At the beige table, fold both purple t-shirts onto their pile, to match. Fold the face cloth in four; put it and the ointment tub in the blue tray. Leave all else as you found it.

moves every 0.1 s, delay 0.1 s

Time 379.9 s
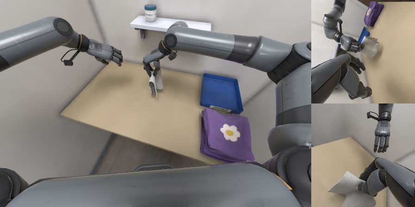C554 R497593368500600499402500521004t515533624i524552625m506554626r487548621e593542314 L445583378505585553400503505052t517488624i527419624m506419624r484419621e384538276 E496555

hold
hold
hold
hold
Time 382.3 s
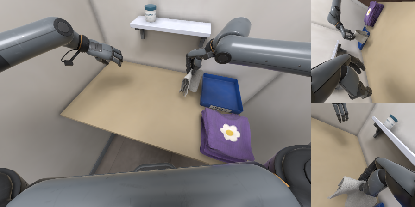C554 R547586365501600498448502585002t510534623i524550625m506555627r487549621e621530280 L445584378505585553400503505052t517488624i527419624m506419624r484419621e384539276 E496555

R532500504499514499500
R532500503499514499500
R532500502499514500500
R532499501499514500500
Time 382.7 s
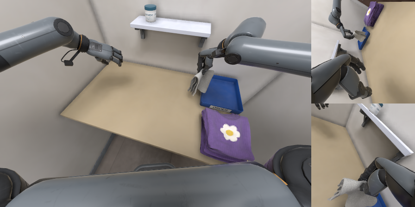C554 R563586367501600496469504595001t509534623i524549624m506555627r487549621e624528272 L445584378505585553400503505052t517488624i527419624m506419624r484419621e384539276 E496555

R532499499499514499500
R531500497498514499500t513542479
R531501496498514499500
R533501496499514499500
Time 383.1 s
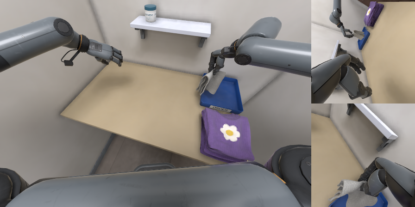C554 R577586366500600494490506599001t508534623i524548624m506555627r487549622e625527266 L445584378505585553400503505052t517488624i527419624m506419624r484419621e384539276 E496555

R534503495499513500500
R534505494498514500500
R532505494498514500500
R529506495499514500500
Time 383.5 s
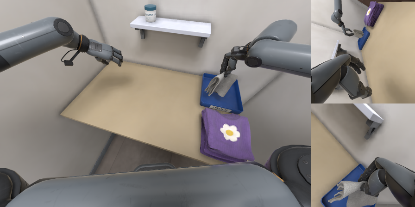C554 R591588363499600492511508599000t507534622i523547624m506555627r487550622e625525260 L445584378505585553400503505052t517488624i527419624m506419624r484419621e384539276 E496555

R526509495499513500500
R520514496498510500500
R515518496498507500500
R510517497499505500500
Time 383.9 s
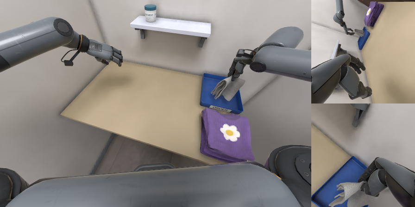C554 R600594362497599490526510596000t507535622i523546624m506555627r487550622e626525258 L445584378505585553400503505052t517488624i527419624m506419624r484419621e384539276 E496555

R506513498499504500500r501492496
R503507499
hold
hold
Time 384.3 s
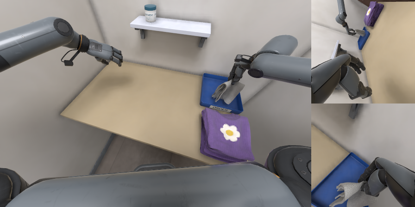C554 R602598361497599489529511595000t507535622i523546623m506555627r487548621e626526258 L445584378505585553400503505052t517488624i527419624m506419624r484419621e384539276 E496555

hold
hold
hold
hold
